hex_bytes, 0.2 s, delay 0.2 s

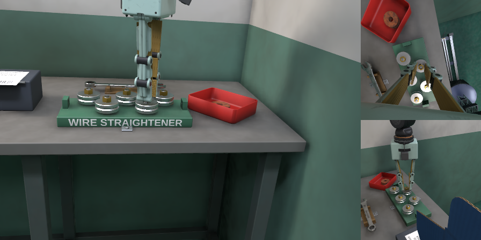R -59 225 738, 0 100 0, -24 0 -97, 27. Camera 307, 3 37 93, 100 -7 0

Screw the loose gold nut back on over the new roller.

7FA8078007FD7FE81EEB5
